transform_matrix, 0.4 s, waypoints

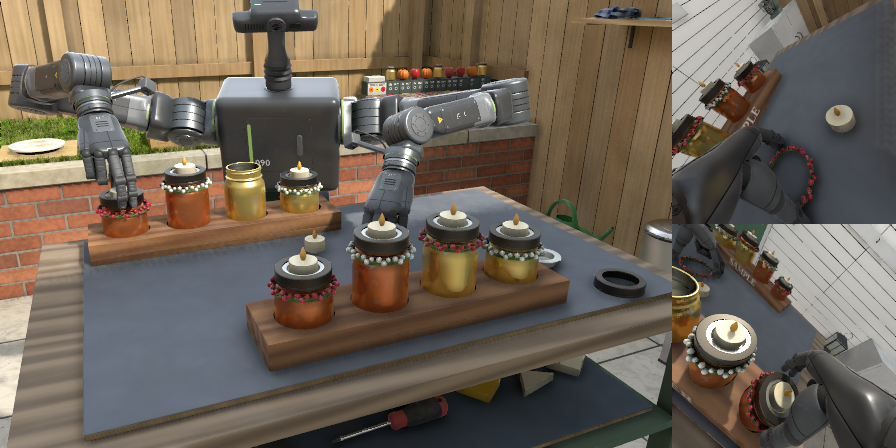R 498 -249 977, 2 0 -100, 87 49 2, 86, tips 15 -3 124, 24 97 125, 6 97 125, -10 41 65, -22 39 59. L 530 202 882, 2 -1 -100, -92 39 -2, 96, tips 15 12 123, 24 -106 124, 7 -107 125, -10 -40 67, -21 -39 60. Base. Camera 1468 107 1290, -93 2 -36, 2 100 0
right matrix: -0.491 0.871 0.020 0.498 0.871 0.491 0.005 -0.249 -0.006 0.019 -1.000 0.977; gripper: 0.086; thumb: 0.015 -0.003 0.124; index: 0.024 0.097 0.125; middle: 0.006 0.097 0.125; ring: -0.010 0.041 0.065; little: -0.022 0.039 0.059
left matrix: -0.392 -0.920 0.019 0.530 -0.920 0.392 -0.006 0.202 -0.002 -0.019 -1.000 0.882; gripper: 0.096; thumb: 0.015 0.012 0.123; index: 0.024 -0.106 0.124; middle: 0.007 -0.107 0.125; ring: -0.010 -0.040 0.067; little: -0.021 -0.039 0.060
base: 0.000 0.000 0.000

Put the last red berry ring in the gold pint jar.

right matrix: -0.490 0.871 0.019 0.499 0.871 0.490 0.005 -0.249 -0.005 0.019 -1.000 0.977; gripper: 0.073; thumb: 0.015 0.004 0.124; index: 0.024 0.091 0.125; middle: 0.006 0.091 0.125; little: -0.022 0.039 0.060
left matrix: -0.393 -0.919 0.016 0.530 -0.919 0.393 -0.007 0.202 0.000 -0.017 -1.000 0.881; thumb: 0.016 0.013 0.123; middle: 0.007 -0.108 0.126; ring: -0.010 -0.040 0.066
